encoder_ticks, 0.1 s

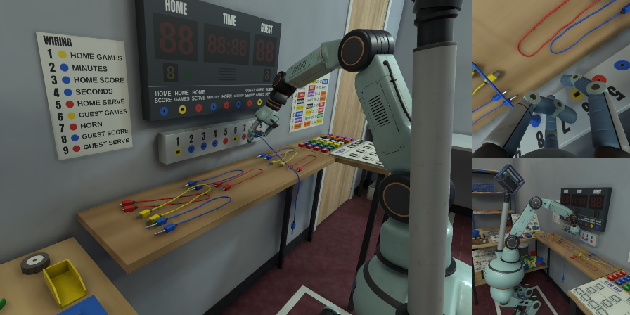R joints 22 15 88 29 54 -65, 547 -124 989, 36 21 -91, 79 45 41, 38, tips 0 28 103, 23 13 147, -23 13 147. Torso joints 154. Base. Camera -92 719 1262, 62 -72 -32, -74 -67 5
2295,2214,3055,2375,2661,1311,38,0,28,103,23,13,147,-23,13,147,154,0,0,2048

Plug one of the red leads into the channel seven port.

2264,2222,3067,2402,2726,1145,38,0,28,102,23,13,147,-23,13,147,154,0,0,2048
